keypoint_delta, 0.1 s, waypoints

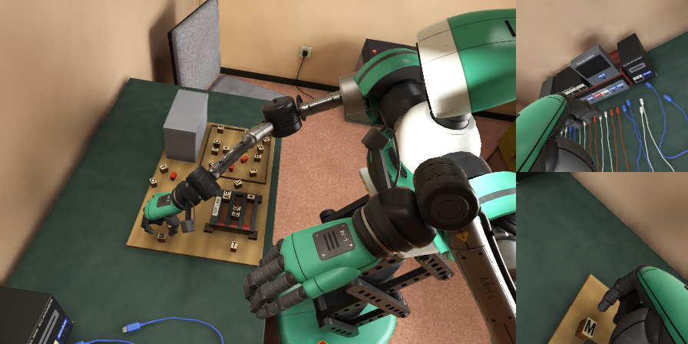R -149 849 530, 0 100 0, -100 0 4, 22, tips 15 21 124, 15 73 125, 6 43 74, -10 40 66, -21 39 60. L 106 453 221, 0 100 0, 98 0 19, 96, tips 15 12 123, 21 -106 124, 4 -106 125, -13 -107 122, -28 -104 102. Base. Camera 902, 9 74 67, 99 -12 0

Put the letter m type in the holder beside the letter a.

R500503500495501501504501500t500502500i500499500m500500500r500500499l500500500 L500500500499500500499500500 B500500500
